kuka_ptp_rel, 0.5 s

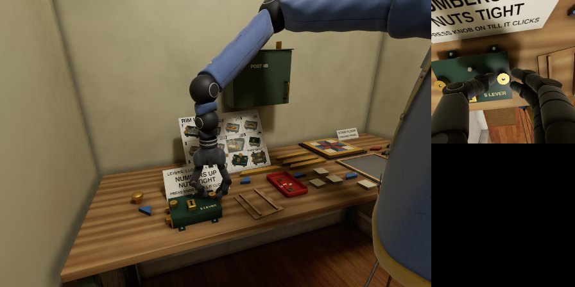R joints 102 18 -126 113 -57 -2 -48, 638 -32 64, 0 -1 -100, -66 -75 0, 30, tips 0 -27 176, 15 26 178, -15 26 178. Torso joints 723. Base. Camera 160 427 484, 66 -68 -34, -73 -68 -5

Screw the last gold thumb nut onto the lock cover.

PTP_REL {A1 4.06, A2 -2.70, A3 -5.54, A4 1.06, A5 6.21, A6 1.30, A7 -50.62}
GRIP(30.1)
SET_torso({t1 -2.3})
